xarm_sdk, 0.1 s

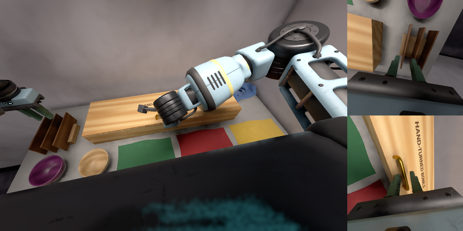R 443 -44 139, 54 0 -84, 84 0 54, 26. L 502 441 170, -1 0 -100, 1 100 0, 30. Base. Head -12 55. Camera 145 -14 553, 56 -11 -82, -20 -98 0
right.set_servo_cartesian([443.0, -44.3, 138.9, 147.2, 0.2, 89.8])
right.set_gripper_position(201)
left.set_servo_cartesian([502.0, 441.0, 170.4, 179.8, -0.3, 179.5])
left.set_gripper_position(232)
base.move(0.0, 0.0, 0.0)
head.move(-11.5, 55.4)

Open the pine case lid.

right.set_servo_cartesian([449.6, -44.6, 127.3, 147.2, 0.1, 89.9])
left.set_servo_cartesian([501.9, 441.0, 170.5, 179.8, -0.4, 179.5])
base.move(-0.2, 0.0, 0.0)
